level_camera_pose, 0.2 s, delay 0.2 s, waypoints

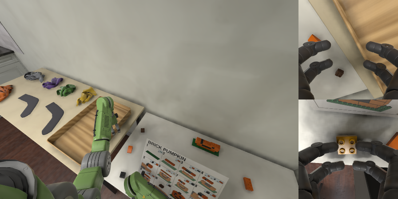R -65 877 119, 0 100 0, 93 0 -36, 25, tips 18 -22 131, 18 19 131, -18 15 129, -18 -14 129. L -249 727 465, 0 100 0, -54 0 84, 55, tips 18 35 135, 18 -36 135, -18 -35 135, -18 35 135. Base. Camera 1625, 0 69 73, 100 0 0
R484719280500600500593500464025t500500500i500500500m500500500r500500500 L438682366500600500446500584055t500500500i500500500m500500500r500500500 B500500500

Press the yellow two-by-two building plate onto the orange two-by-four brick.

R484697295500600500589500454010t500502500i500497499m500501500 L438682366500600500447500585056t501500499m500501499
